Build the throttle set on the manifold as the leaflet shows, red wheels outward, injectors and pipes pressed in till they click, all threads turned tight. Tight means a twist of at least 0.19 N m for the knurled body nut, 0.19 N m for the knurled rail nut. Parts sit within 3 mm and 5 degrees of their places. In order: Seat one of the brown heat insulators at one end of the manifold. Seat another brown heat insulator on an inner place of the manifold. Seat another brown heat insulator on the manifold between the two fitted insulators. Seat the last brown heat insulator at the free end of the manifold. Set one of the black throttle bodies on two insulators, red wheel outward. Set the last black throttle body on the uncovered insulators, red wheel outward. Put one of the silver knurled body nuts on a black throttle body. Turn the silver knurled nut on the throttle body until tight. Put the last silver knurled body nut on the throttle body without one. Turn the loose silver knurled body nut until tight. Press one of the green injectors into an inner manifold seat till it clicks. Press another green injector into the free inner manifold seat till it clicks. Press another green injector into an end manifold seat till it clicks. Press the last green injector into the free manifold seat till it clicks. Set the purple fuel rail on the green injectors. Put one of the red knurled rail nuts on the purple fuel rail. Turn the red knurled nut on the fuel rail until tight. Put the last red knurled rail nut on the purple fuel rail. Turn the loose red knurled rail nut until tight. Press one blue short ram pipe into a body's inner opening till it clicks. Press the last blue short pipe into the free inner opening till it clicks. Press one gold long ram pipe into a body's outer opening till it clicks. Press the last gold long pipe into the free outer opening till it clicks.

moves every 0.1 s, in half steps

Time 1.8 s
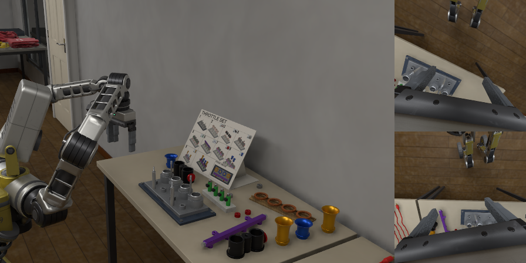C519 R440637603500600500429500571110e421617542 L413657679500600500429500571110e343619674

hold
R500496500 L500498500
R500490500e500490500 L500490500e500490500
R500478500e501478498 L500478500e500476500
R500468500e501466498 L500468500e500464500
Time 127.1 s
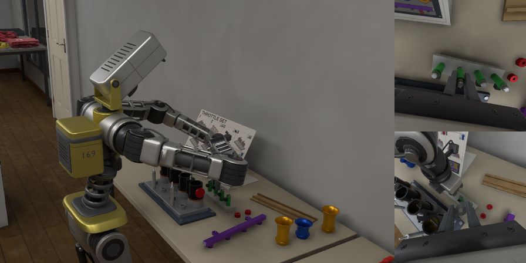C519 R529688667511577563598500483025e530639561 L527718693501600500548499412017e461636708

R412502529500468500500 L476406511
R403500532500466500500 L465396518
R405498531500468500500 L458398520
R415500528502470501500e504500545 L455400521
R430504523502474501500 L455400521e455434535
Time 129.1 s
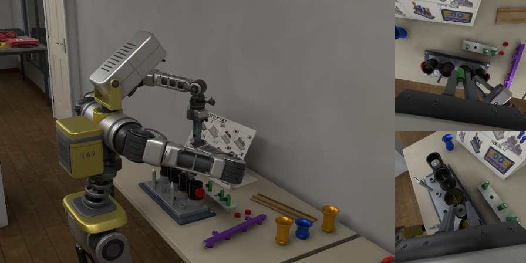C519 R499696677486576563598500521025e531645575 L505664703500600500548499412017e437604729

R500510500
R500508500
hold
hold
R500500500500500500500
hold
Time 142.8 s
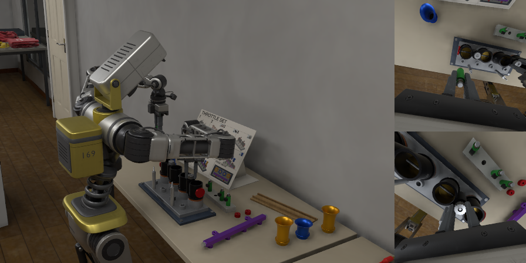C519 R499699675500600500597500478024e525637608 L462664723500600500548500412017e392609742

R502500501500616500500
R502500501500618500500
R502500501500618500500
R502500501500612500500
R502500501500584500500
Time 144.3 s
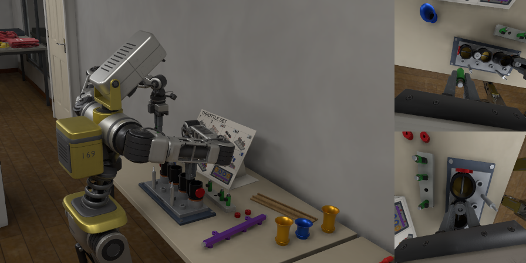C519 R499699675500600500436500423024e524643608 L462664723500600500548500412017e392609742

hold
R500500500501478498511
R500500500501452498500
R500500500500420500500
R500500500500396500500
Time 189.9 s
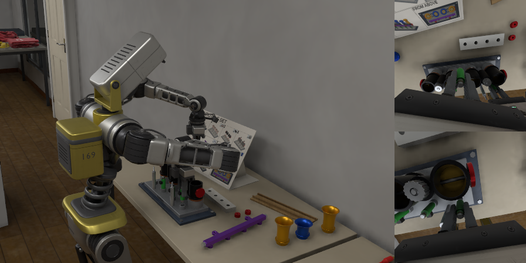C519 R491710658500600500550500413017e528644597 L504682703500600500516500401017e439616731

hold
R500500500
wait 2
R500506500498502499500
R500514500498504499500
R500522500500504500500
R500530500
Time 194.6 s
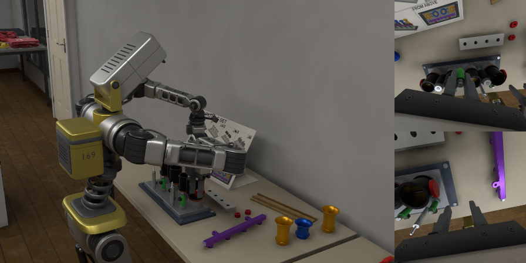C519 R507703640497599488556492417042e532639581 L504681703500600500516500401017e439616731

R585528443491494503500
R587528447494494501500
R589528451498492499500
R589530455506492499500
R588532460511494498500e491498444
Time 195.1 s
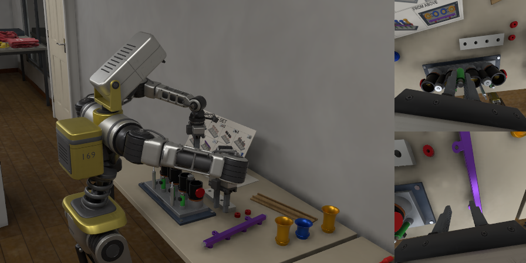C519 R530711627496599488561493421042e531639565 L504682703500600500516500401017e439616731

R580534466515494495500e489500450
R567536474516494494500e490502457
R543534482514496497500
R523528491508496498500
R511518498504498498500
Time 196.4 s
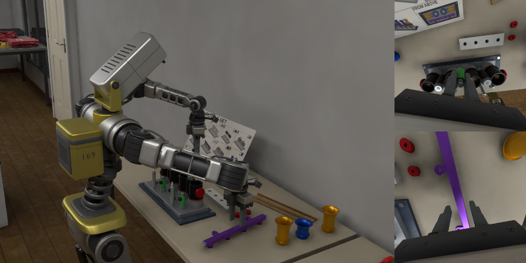C519 R543720623500600500564500423042e529641556 L504681703500600500516500401017e439616731

R496518509
R499528504
R500538500
R500540500
R500530500
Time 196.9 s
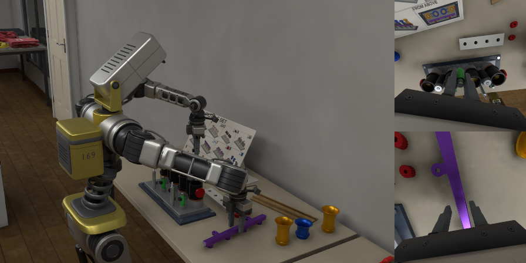C519 R543728624500600500564500423042e529644559 L504682703500600500516500401017e439616731

R498518499
R500508500
R500504500
hold
hold
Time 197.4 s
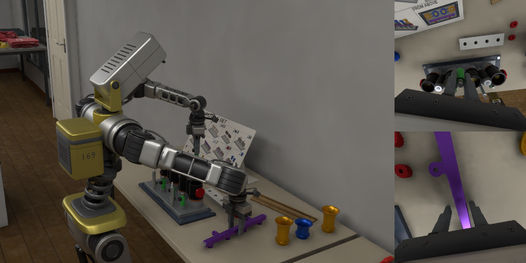C519 R543730624500600500564500423042e529646559 L504682703500600500516500401017e439616731

R500500500502500501460
R500500500502500501460
R500500500500500500475
hold
R500496500 L497498501
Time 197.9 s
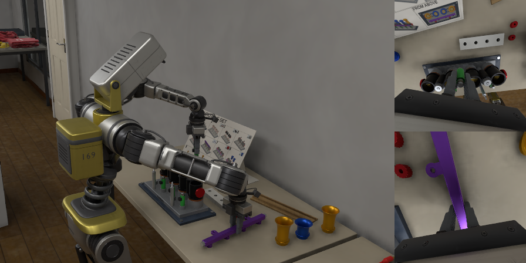C519 R543730623500600500564500423021e529646559 L504682703500600500516500401017e439616731

R500480500 L484494502497498501500
R498458499 L465488506494496498500
R493432493 L439488510491494499500
R484412487 L416494512488490500500
R479404481 L406502513489484502500
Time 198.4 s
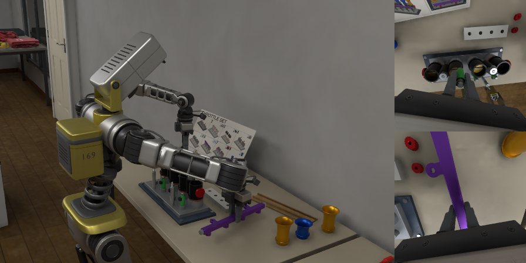C519 R541714621500600501564500423021e528640554 L489680705501600493522493403017e426616738

R475406476 L405508514494480506500
R476408475 L406518515497476508500
R476410477 L410528518501474510500
R479420481e490468475 L416542519505476508500
R482434484e491474480 L426554521508478505500
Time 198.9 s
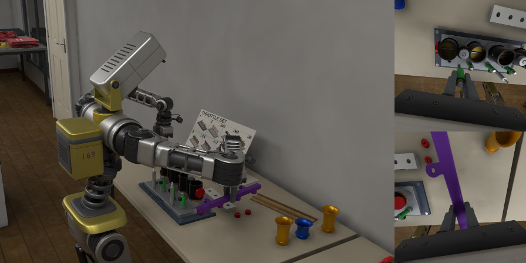C519 R535691615500600500564500423021e526631544 L465687710497600493543495410017e404619744

R487458487e494480487 L444570523509482501500
R491482492e495490490 L461580523509490497500
Re498498496 L478576519508496495500
L490566512505498496500
L497550505e507512500
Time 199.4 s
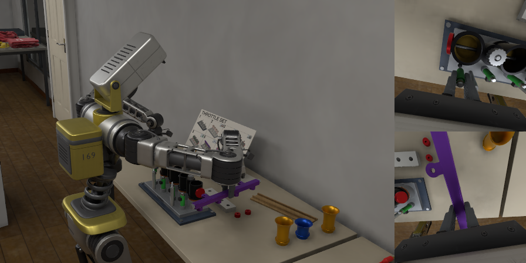C519 R533687614500600500564500423021e525629542 L458707715499600499550500413017e397627744

R500498500 L499534502
L499516502
L500506500
hold
hold
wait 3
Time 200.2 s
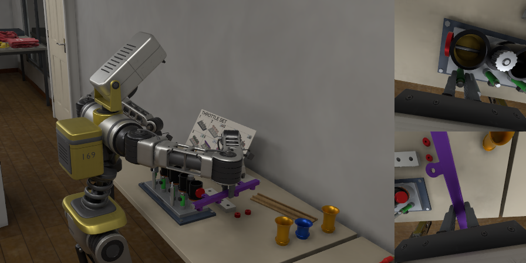C519 R533687614500600500564500423021e525628542 L458710715500600499550499413017e398628744

L500504500503500499500
L498512499
L498524499
L499530502
L500532500
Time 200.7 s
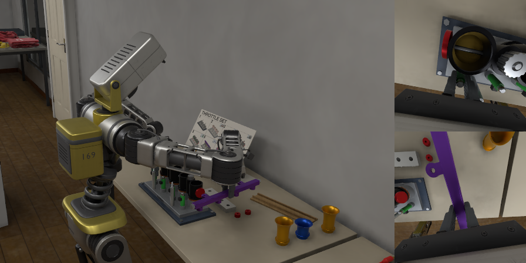C519 R533687614500600500564500423021e525628542 L458715715500600500550500413017e399629744

L500532500
L499526502
L499530502
L499532502
L499534502
hold
L499536502
hold
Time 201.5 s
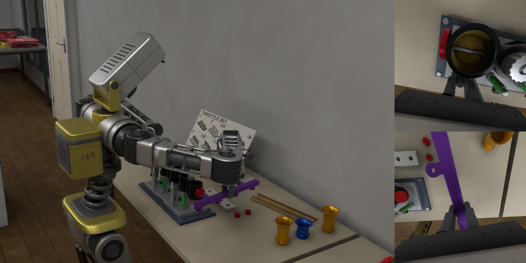C519 R533687613500600501564500423021e525628542 L458716715500600500550500413017e400631744

hold
L499528502
L499522502
L499516502
L499510502
L499508502
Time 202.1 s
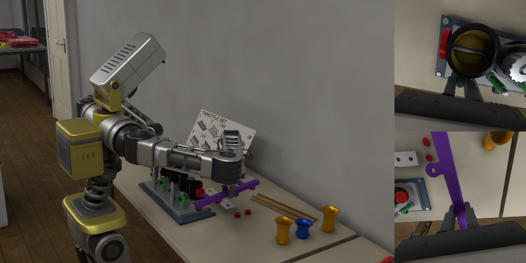C519 R533687614500600500564500423021e525629542 L458716715500600500550500413017e400631744

hold
hold
L499502502
L499498502
L499496502
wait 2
L500500500
hold
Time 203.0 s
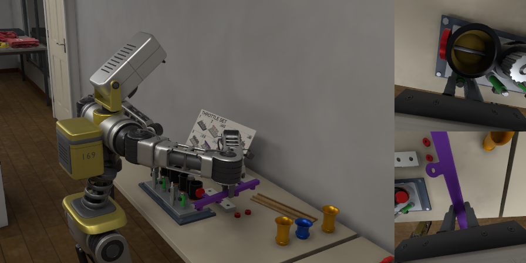C519 R533687614500600500564500423021e525628542 L458716715500600500550500413017e400631744

hold
hold
L500500500500500500515
hold
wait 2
R496496507500496500500 L498492499
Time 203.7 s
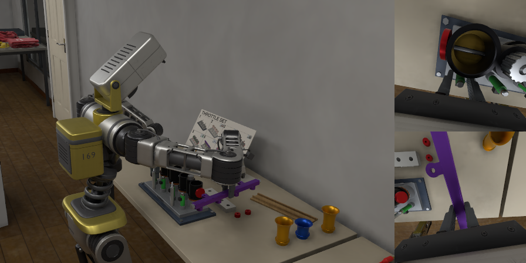C519 R533687614500600500564500423021e525628542 L458716715500600500550500413032e400631744

R489490521503490499500 L499474502
R474486543504480498500 L498454503500498500500
R455492569506468499500 L496434507503490499500
R443498587506460499500 L489430517504478501500
R437502590506458499500 L478446534506464502500
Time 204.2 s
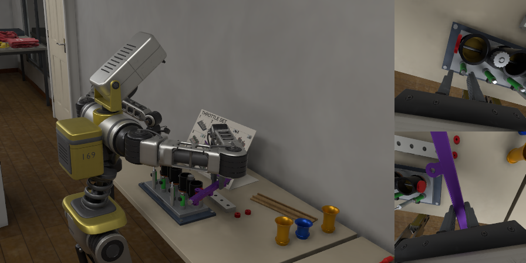C519 R522686630501600504582502443021e529629554 L456702717500600503560502420032e394626744

R434502586504456498500 L470462550506454502500
R431498584504452498500e516496596 L471464562504450501500
R429496583501452498500 L479460572500454500500
R430496581501452498500 L490458577497460498500
R429496580501452498500 L500460577497464498500
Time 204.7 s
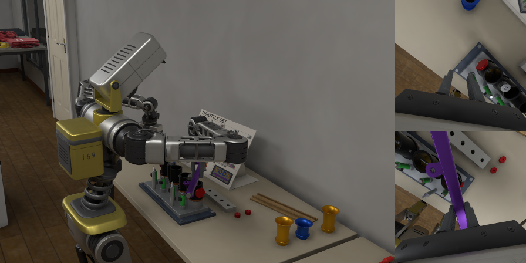C519 R504686653500600506599501485021e533629581 L451691736499600503587502451032e381625742

R430496578498452499500 L505472570497470498500e492488497
R430498578498452499500 L508486558497478498500
R429504580498452499500 L506502538497486498500
R429510580498454499500 L504512519498492499500
R430518578497456498500
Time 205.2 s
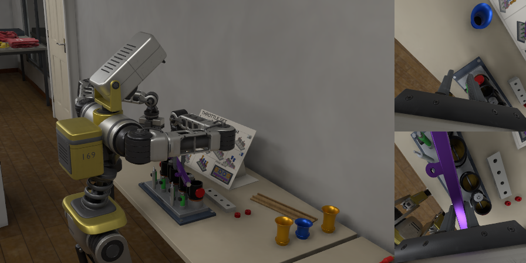C519 R484687675499600503596500529021e525630610 L452690747500600500594500466032e381623742

R437528571497460498500
R450538558498468499500 L500500500
R467542540498478499500
R482540520498488499500
R495528508500494500500
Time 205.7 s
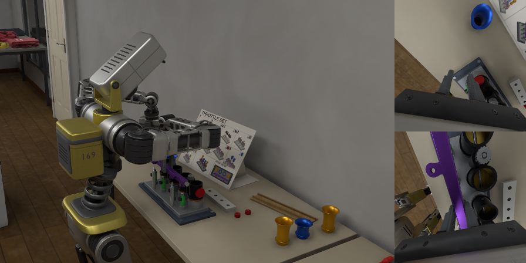C519 R474697686500600500586500550021e514635626 L452690747500600500594500466032e381623742

R499512502
hold
hold
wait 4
R501506503500502500500
R501514506
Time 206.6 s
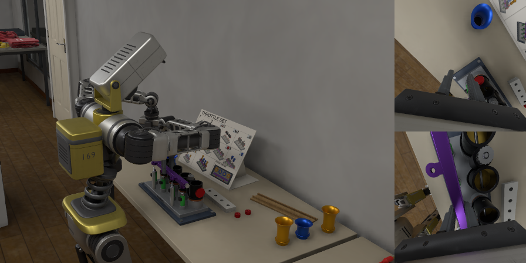C519 R474699686500600500587500550021e514636626 L452690747500600500594500466032e381623742

R499518504
R499516502
R500518500
R500520500
R500518500
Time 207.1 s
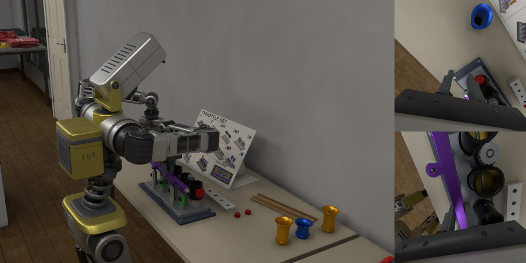C519 R474704687500600500587500550021e513639627 L452690747500600500594500466032e381623742

R500516500
R500514500
R500510500
hold
R500500500
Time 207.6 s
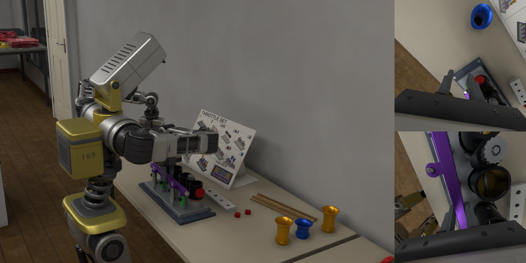C519 R474708687500600500587500550021e512640627 L452690747500600500594500466032e381623742

hold
hold
R500502500500500500525
hold
hold
hold
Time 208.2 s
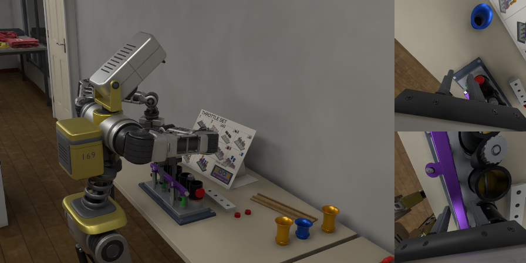C519 R474708687500600500587500550046e512641627 L452690747500600500594500466032e381623742

R500488500
R500470500
R512448496500504500500
R528430490499512502500
R553430484498520503500
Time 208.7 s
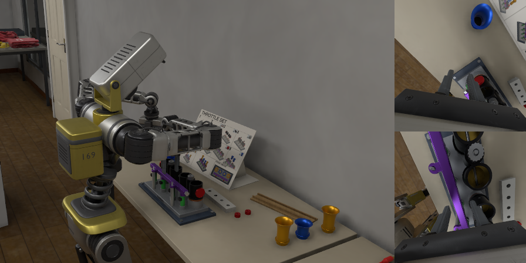C519 R478695686499600500589501545046e515635625 L452690747500600500594500466032e381623742

R575448477498524503500
R590470472498526503500
R595486469498528503500
R596498467498528503500
R597508465499528502500
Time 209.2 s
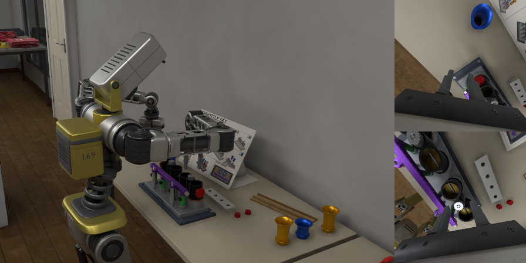C519 R503690678496600499598504521046e525631611 L452690747500600500594500466032e381623742

R593518463499528502500
R592528462497530501500
R589536462498530499500
R586540460498530499500
R581546460499528497500
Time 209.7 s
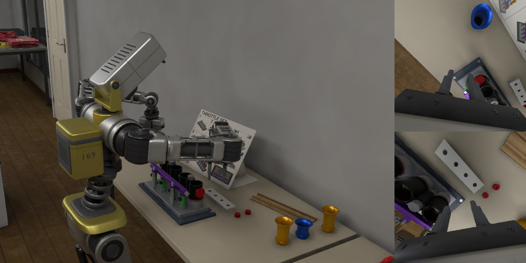C519 R527699667495600499600505493046e530635597 L452690747500600500594500466032e381623742

R578554460499528497500
R573562462499528497500
R567568463501528496500
R557570468500524493500
R541566474499518494500
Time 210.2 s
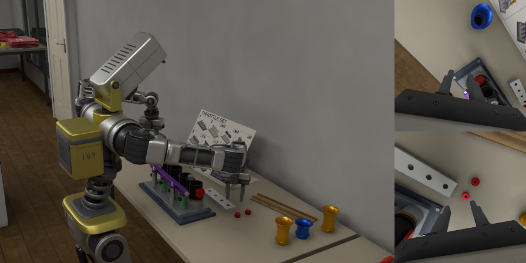C519 R545716657499600500595501469046e531642590 L452690747500600500594500466032e381623742

R525556483499512497500
R513542492501508498500
R504526498
hold
R500502500
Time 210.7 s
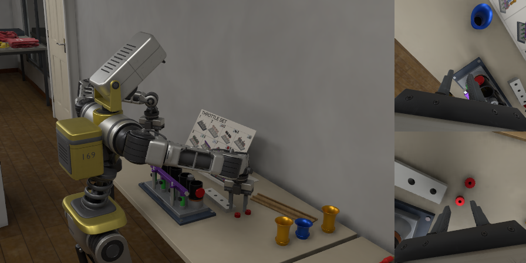C519 R547724656500600500593500464046e529647590 L452690747500600500594500466032e381623742

hold
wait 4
R501512506
R502524508501502498500
R499532504
R499530502500500500500
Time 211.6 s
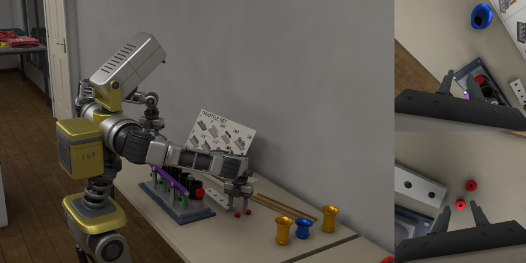C519 R547728657500600500593500463046e528649591 L452690747500600500594500466032e381623742

R500524500
R500516500
hold
hold
hold
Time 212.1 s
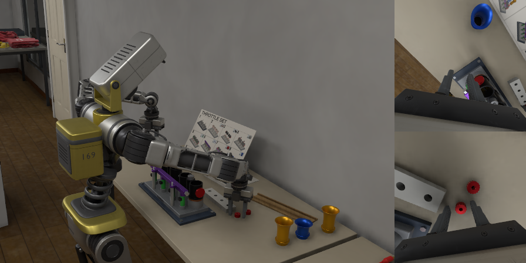C519 R547732657500600500593500464046e528651592 L452690747500600500594500466032e381623742

R502500501500500500460
R502500501500500500460
R500500500500500500460
hold
R498490499500498500500
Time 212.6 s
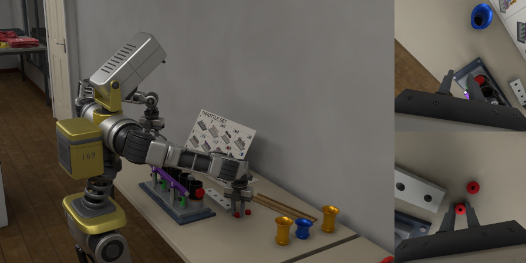C519 R547732657500600500593500464023e528651592 L452690747500600500594500466032e381623742

R498470499500492500500
R494450501500478500500
R484438502500458500500
R475436502500444500500
R469440504500438500500
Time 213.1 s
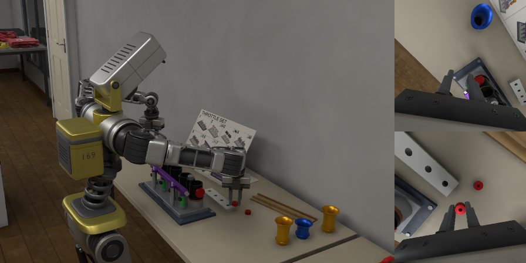C519 R543718657500600500600500498023e530644589 L452690747500600500594500466032e381623742

R465448503499438502500e508468495
R463452505499440502500e507468497
R462456504500440500500
R460458503500438500500
R461460505500438500500
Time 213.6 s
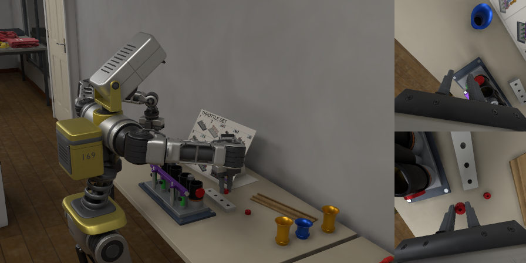C519 R533705658500600501585499553023e532636587 L452690747500600500594500466032e381624742

R461464505497440501500
R459466504497440501500
R458468506500438500500
R458468506500438500500
R459470504500438500500
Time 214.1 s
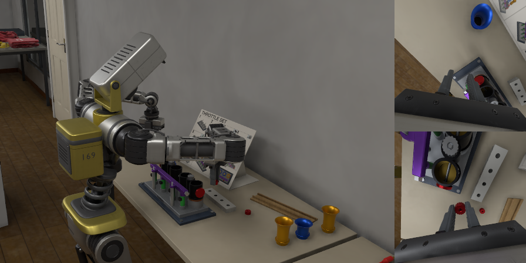C519 R522696660501600500542500591023e532632589 L452690747500600500594500466032e381624742

R457472503499440502500
R457474503499440502500
R458474506500438500500
R458476506500438500500
R458478506499440502500
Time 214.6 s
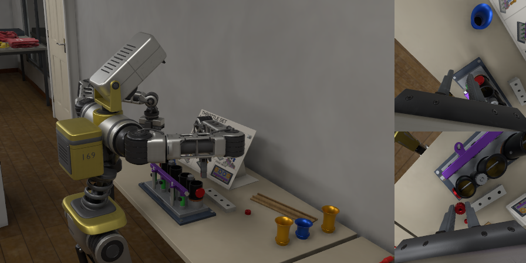C519 R511689661501600500485500599023e532628592 L452690747500600500594500466032e381624742

R459480504499440502500
R457482503500438500500e495484518
R457484503500438500500
R458486506500440500500
R458488506500440500500
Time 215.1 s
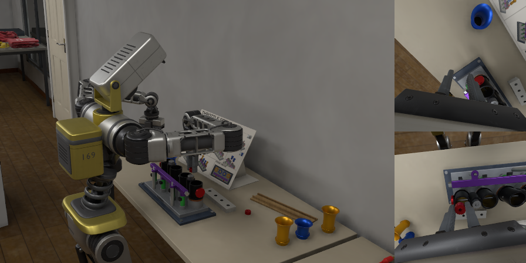C519 R499684662501600500434500575023e530625597 L452690747500600500594500466032e381624742

R459490504500438500500
R457492503499438502500
R458496506499438502500
R458502506500440500500
R459510504500440500500
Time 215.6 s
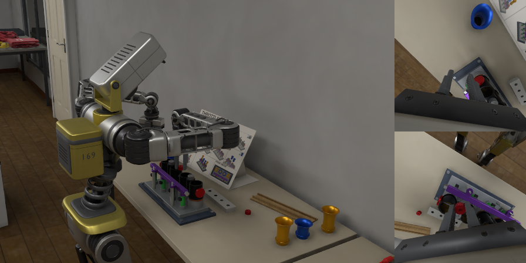C519 R488684663500600500404500526023e528625603 L452690747500600500594500466032e381624742

R462516504500438500500
R466528504500442500500
R472540503500452500500
R480542501500464500500
R490538501500478500500
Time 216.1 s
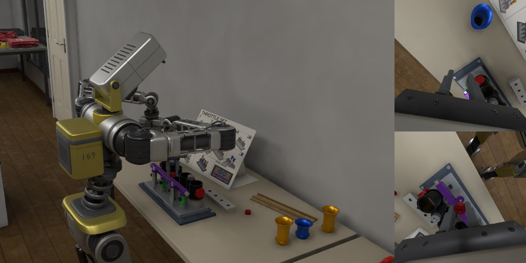C519 R480692664501600500402501482023e526630609 L452690747500600500594500466032e381624742

R497526501502490501500
R500512500
R501502498500500500500
R500500500
hold
